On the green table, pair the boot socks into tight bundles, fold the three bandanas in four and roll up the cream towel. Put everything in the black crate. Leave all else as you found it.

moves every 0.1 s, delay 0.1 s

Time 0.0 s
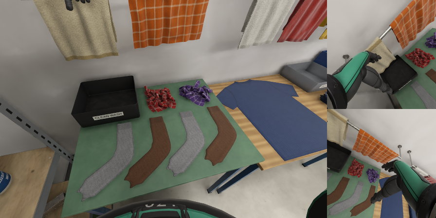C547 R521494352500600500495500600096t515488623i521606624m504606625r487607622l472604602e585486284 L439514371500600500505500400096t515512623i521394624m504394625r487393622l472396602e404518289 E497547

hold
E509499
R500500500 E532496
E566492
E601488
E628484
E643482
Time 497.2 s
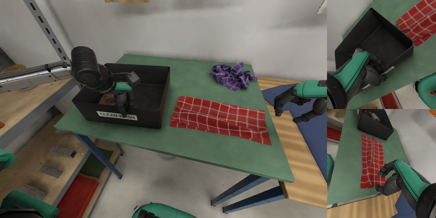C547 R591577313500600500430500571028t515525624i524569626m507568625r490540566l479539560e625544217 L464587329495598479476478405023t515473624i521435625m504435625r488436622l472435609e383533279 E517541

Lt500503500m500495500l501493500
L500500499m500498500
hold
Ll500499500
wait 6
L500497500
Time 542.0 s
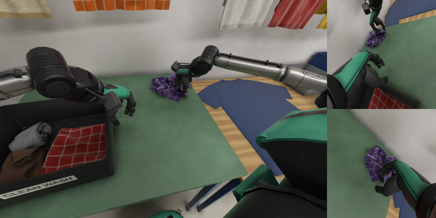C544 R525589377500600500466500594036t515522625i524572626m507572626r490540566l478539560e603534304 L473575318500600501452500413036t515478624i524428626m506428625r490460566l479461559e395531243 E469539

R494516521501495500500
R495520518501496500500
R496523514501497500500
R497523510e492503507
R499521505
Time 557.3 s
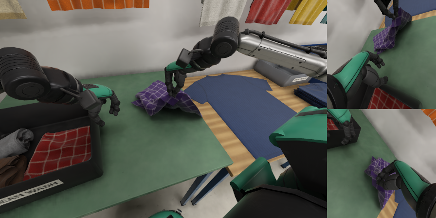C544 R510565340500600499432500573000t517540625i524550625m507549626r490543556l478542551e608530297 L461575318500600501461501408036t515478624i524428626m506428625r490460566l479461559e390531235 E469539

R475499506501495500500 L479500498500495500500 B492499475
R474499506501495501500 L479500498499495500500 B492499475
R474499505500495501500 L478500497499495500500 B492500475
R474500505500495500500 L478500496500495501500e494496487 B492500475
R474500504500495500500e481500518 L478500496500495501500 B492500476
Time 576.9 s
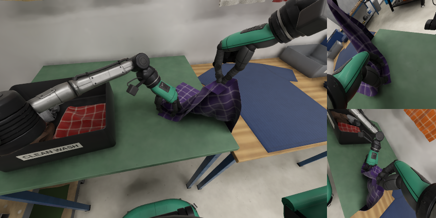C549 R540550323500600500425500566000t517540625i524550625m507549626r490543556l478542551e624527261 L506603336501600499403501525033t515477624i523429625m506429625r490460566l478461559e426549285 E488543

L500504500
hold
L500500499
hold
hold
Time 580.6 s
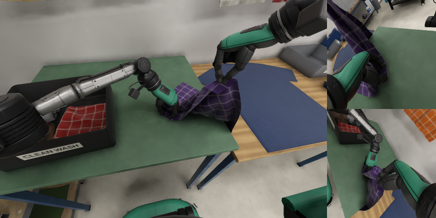C549 R540550323500600501425500566000t517540625i524550625m507549626r490543556l478542551e624527261 L506606336499600500403499525022t514472625i524434625m506436625r490460566l478461559e427551285 E488543

Lt501494500i500505500m500505500
Lm500505500
Lt501498499i499506500m500505500
L500504500i499505500m500505500
Li500505500m500505500
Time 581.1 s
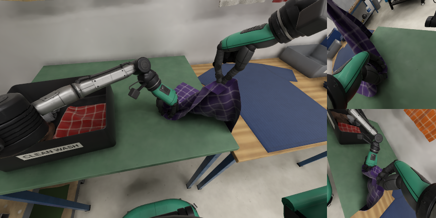C549 R540550323500600501425500566000t517540625i524550625m507549626r490543556l478542551e624527261 L506606336499600500403499525011t515468624i524440625m506443625r490460566l478461559e427551285 E488543

L499503500i500505500m500505500
Li500505500m500505500
L498504500i500505500m500505500
Li500505500m500505500
Li500504500
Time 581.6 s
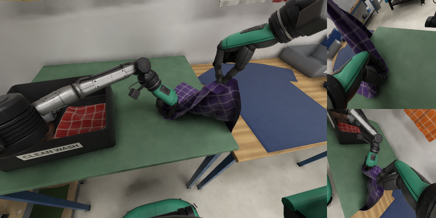C549 R540550323500600501425500566000t517540625i524550625m507549626r490543556l478542551e624527261 L506606336500600500403500525004t515469624i523449625m506451625r490460566l478461559e427551285 E488543

Li500504499
Lt500495499i500501499m500501499
L499504500t501490498i499502499m500503498r500499498l501500497
Lr500500497
Lr500500497
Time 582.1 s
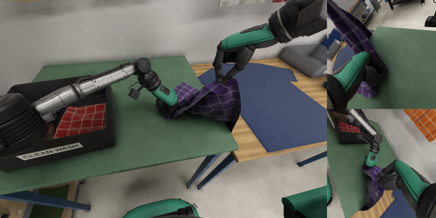C549 R540550323500600501425500566000t517540625i524550625m507549626r490543556l478542551e624527261 L506606336499600500403499525000t515466624i523452624m506454625r490460564l479461558e427551285 E488543

Li499502499r500500497l501499498
Lr500500497l501499498
Lt501492498m499504498r500500497l500500498
Lr500500497l500500498
Ll500500498
Lr500499497l500499498
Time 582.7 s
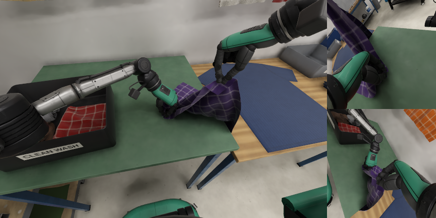C549 R540550323500600501425500566000t517540625i524550625m507549626r490543556l478542551e625527261 L506606336499600500403499525000t515466624i523452624m506453625r491460559l479460554e427551285 E488543

Ll500499498
hold
Lr499499499l500499499
hold
Lr499498499
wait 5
L498501499500499500500
L496497498500497500500
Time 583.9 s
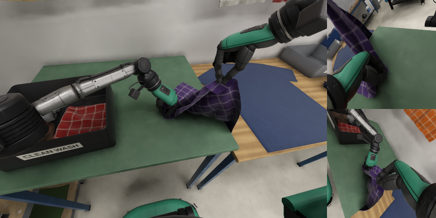C549 R540550323500600501425500566000t517540625i524550625m507549626r490543556l478542551e625527261 L506606336499600500403499525000t515466624i523452624m506453625r490457556l478458551e427551285 E488543

L494491497500494500500
L493484496500492500500
L492481495500491499500
L491480494500491499500
L491480494500490500500
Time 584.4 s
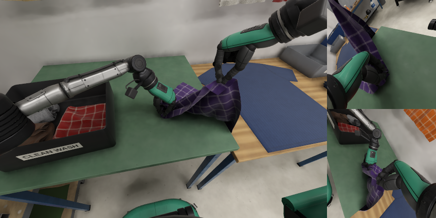C549 R540550323500600500425500566000t517540625i524550625m507549626r490543556l478542551e624527261 L503601334499600500401499515000t515465624i523452624m506453625r490457556l478458551e420549283 E488543

L491480495500490500500
L492482495500491500500
L493485496500493499500
L495488497499495500500e490492496
L496492498499496500500e493493498
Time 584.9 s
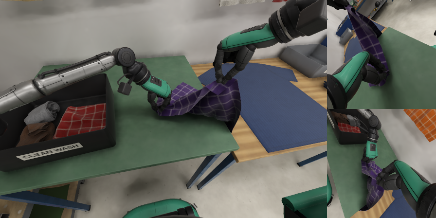C549 R540550323500600500425500566000t517540625i524550625m507549626r490543556l478542551e624527261 L499592332500600501400500499000t515465624i523452624m506453625r490457556l478458551e412545280 E488543

hold
hold
L500499500
hold
hold
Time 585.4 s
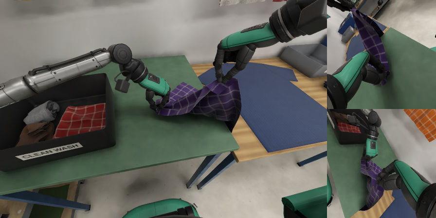C549 R540549323500600500425500566000t517540625i524550625m507549626r490543556l478542551e624527261 L498589331500600500400500495000t515465624i523452624m506453625r490457556l478458551e410543279 E488543

hold
hold
hold
R500498500 L498494497500497500500
R500497500 L495488495500494500500
R500495499 L492480492501490500500
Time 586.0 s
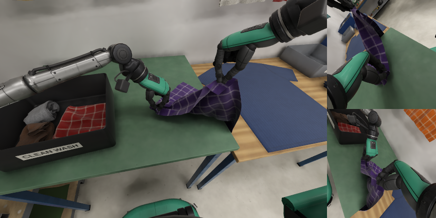C549 R540549323500600500425500566000t517540625i524550625m507549626r490543556l478542551e624527261 L498589331500600500400500494000t515465624i523452624m506453625r490457556l478458551e409543279 E488543

R501494499 L491475490501488500500
R501493500 L489470488500487500500
R501493500499500500500 L489469487500487500500
R501493500 L489468487500487500500e483481488
R501493500500499500500 L489468487500487500500e483480487
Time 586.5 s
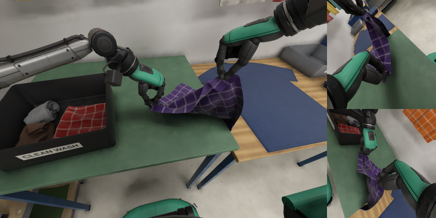C549 R541546323500600500425500566000t517540625i524550625m507549626r490543556l478542551e624527262 L493576326500600501403500474000t515465624i523452624m506453625r490457556l478458551e401537274 E488543

R501494500 L490467486499487500500e486481488
R501494499 L490468486499488500500e488483489
R501494500500499500500 L490467487500489500500e489483489
R500495500 L491468487500489500500e491484490
R500494500500499500500 L491467487500489500500e491483489
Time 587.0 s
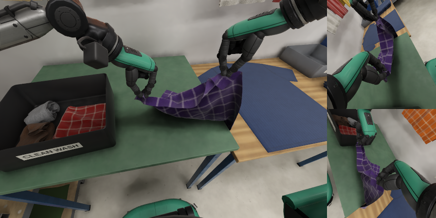C549 R541544323500600500424500565000t517540625i524550625m507549626r490543556l478542551e624527263 L488560319500600501411500454000t515465624i523452624m506453625r490457556l478458551e394527268 E488543

R500495500500499500500 L491468486499490500500
R501496500500498500500 L492470487499491500500
R501496500 L494474489500492500500
L496480492500494500500
R500498500 L497486494
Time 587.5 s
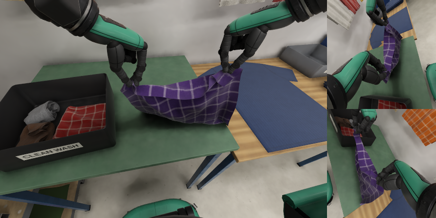C549 R541541323500600500422500563000t517540625i524550625m507549626r490543556l478542551e624527263 L484545313501600501421501439000t515465624i523452624m506453625r490457556l478458551e390520263 E488543

L498492497
R500499500500499500500 L499497499500499501500
hold
L500500500500500500500
L500500500
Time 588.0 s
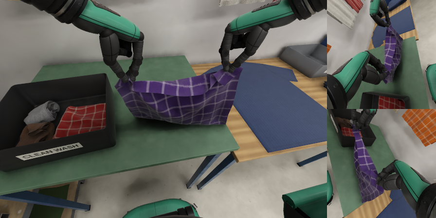C549 R542541323500600500422500562000t517540625i524550625m507549626r490543556l478542551e623526264 L483541312500600501423500436000t515465624i523452624m506453625r490457556l478458551e390518263 E488543

hold
R500499499 L500499500
R500493499e500494500 L500493499e502503503
R500485499e500487500 L500485499e505503505
R500476499e499483502 L500477499e508501505
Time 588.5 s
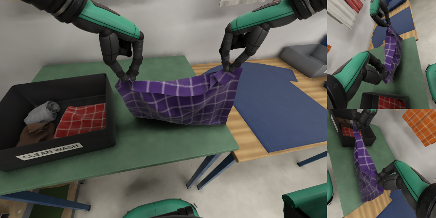C549 R542541323500600500422500562000t517540625i524550625m507549626r490543556l478542551e623526264 L483540312500600500423500437000t515465624i523452624m506453625r490457556l478458551e390519263 E488543

R500475498e498483503 L500475499e508496505
R500479499e498485503 L500478499e507493503
R500482500e499486502 L501482500e505492501
R500484501e499486501 L500484500e505491500
R500482501e499484500 L500483500e505490500
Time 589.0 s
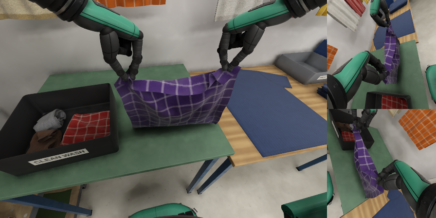C547 R541539326500600500422500562000t517540625i524550625m507549626r490543556l478542551e622528268 L482539315500600501423501436000t515465624i523452624m506453625r490457556l478458551e393527268 E488543

R500481500e499484501 L500482500e505490500
R500482499e499484501 L500482500e505489500
R500482500e498486502 L500481500e505490500
R500481501e498485502 L500482501e506491501
R499485501e498486502 L500485501e506494501
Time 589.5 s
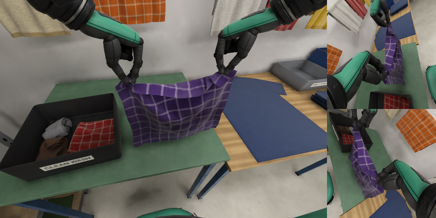C545 R540541330500600500422500562000t517540625i524550625m507549626r490543556l478542551e621531272 L481541318500600501423500436000t515465624i523452624m506453625r490457556l478458551e395532271 E488543

R499493501500500499500e499491500 Le505500500
Re499497501
hold
hold
hold
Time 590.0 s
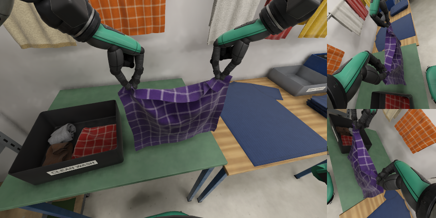C544 R540544332500600500422500562000t517540625i524550625m507549626r490543556l478542551e620534274 L481544320500600500423500437000t515465624i523452624m506453625r490457556l478458551e396539273 E488543

hold
hold
hold
hold
hold
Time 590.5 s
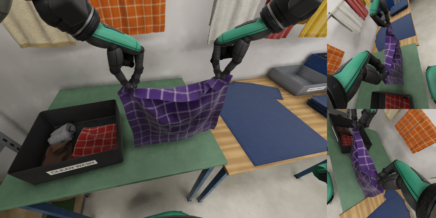C545 R540544332500600500422500562000t517540625i524550625m507549626r490543556l478542551e620534274 L481544320500600500423500436000t515465624i523452624m506453625r490457556l478458551e396538273 E488543

hold
hold
hold
hold
hold
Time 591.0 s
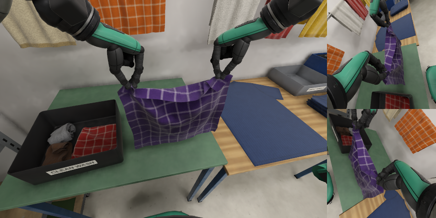C545 R540544332500600500422500562000t517540625i524550625m507549626r490543556l478542551e620534274 L481544320500600500423500436000t515465624i523452624m506453625r490457556l478458551e396538273 E488543

hold
hold
hold
hold
hold
